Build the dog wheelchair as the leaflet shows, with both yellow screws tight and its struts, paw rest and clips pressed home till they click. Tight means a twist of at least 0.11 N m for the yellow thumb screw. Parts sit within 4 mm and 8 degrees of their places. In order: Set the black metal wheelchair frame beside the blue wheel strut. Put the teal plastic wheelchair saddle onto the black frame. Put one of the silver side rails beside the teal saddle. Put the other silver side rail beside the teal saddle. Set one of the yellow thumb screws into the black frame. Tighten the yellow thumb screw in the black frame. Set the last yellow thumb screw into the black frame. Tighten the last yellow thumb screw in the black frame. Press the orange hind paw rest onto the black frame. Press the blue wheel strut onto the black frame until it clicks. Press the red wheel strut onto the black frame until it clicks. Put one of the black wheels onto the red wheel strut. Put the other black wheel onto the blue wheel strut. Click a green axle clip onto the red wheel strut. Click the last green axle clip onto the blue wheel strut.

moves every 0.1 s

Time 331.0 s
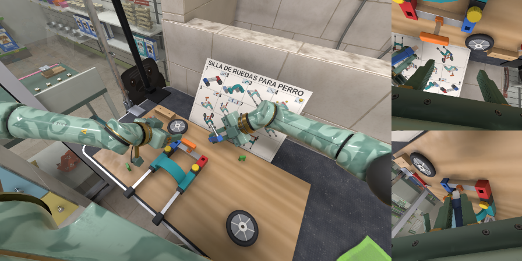C550 R517624344427568511545558432017e586563276 L476613345543565563418499557080e385553302 E522550

R499495497485510505500
R499495498486510505500
R499495497488510505500
R500496497491508504500
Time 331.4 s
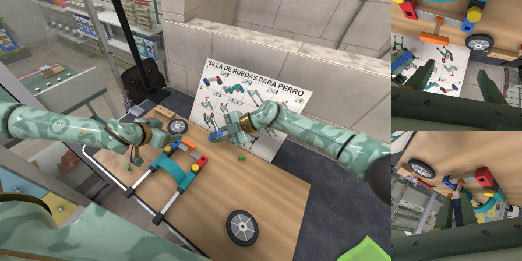C550 R517622343424564509529546416017e586563276 L476613345543565563418499557080e385553302 E522550

R500497498494505502500
R500498499496502501500
hold
hold
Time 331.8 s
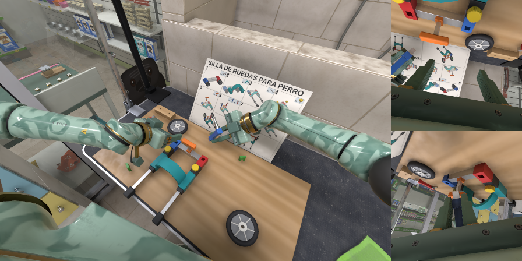C550 R517621343423563508526542413017e587563276 L476613345543565563418499557080e385553302 E522550

hold
hold
Le498508495
Le496513491
Le496513491
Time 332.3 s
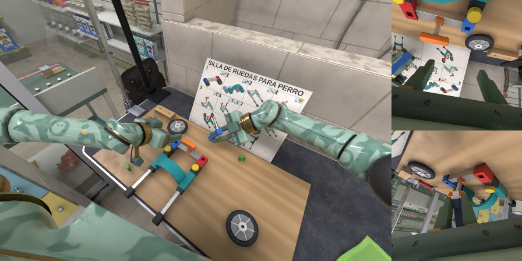C550 R517621343423563508526543413017e587563276 L476614345543565562418499558080e385556300 E522550

L499499500e497513491
Le497514490
L500499500e498514490
Le499515490
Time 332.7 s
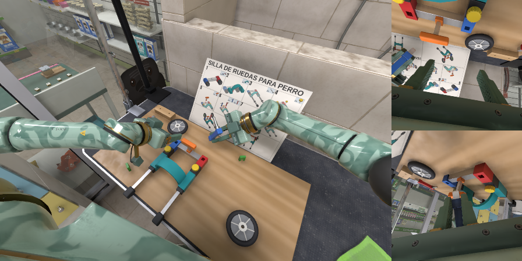C550 R517621343423563508526543413017e587563276 L476613345543565562418499558080e383562296 E522550

Le499517489
L500499500e500519487
L499499501e501520486
Le502522484
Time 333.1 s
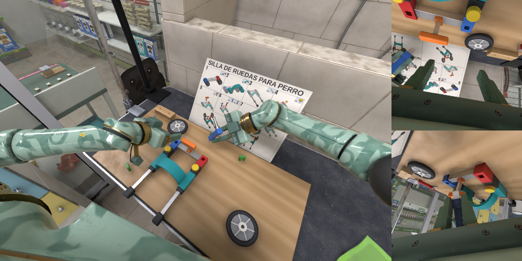C550 R517621343423563508526543413017e587563276 L476613345543566562419499558080e383569291 E522550

Le504525482
L499499500501499500500e506528480
L499499500e508528480
Le506517487
